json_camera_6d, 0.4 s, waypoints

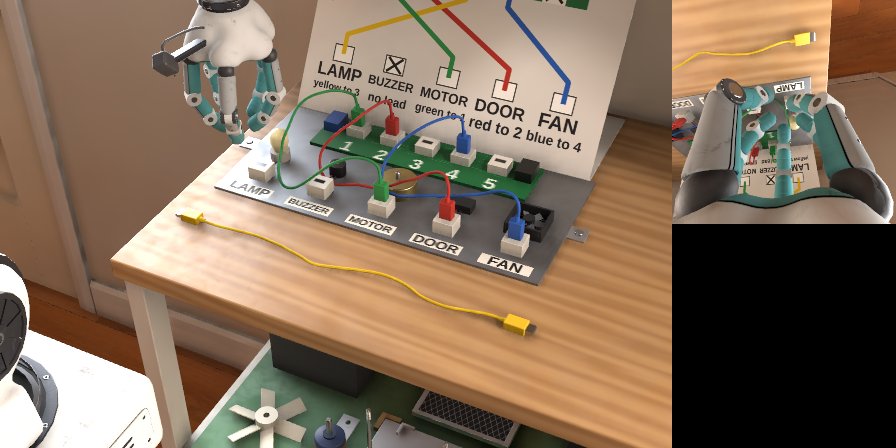R -113 -126 1198, 5 78 62, 3 -63 78, 37, tips 0 -32 146, 17 -5 147, 14 19 147, -14 19 147, -18 -6 146. Base. Camera 1583, -4 -78 -62
{"arm": {"position": [-0.113, -0.126, 1.198], "rotation": [-0.998, 0.015, 0.057, 0.035, -0.625, 0.780], "gripper": 0.037, "thumb": [0.000, -0.032, 0.146], "index": [0.017, -0.005, 0.147], "middle": [0.014, 0.019, 0.147], "ring": [-0.014, 0.019, 0.147], "little": [-0.018, -0.006, 0.146]}, "base": [0.000, 0.000, 0.000]}

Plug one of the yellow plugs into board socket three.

{"arm": {"position": [-0.136, -0.111, 1.188], "rotation": [-0.716, -0.407, 0.567, 0.696, -0.470, 0.542], "gripper": 0.038, "thumb": [0.000, -0.032, 0.147], "index": [0.017, -0.005, 0.147], "middle": [0.014, 0.020, 0.147], "ring": [-0.014, 0.019, 0.147], "little": [-0.018, -0.006, 0.146]}, "base": [0.000, 0.000, 0.000]}
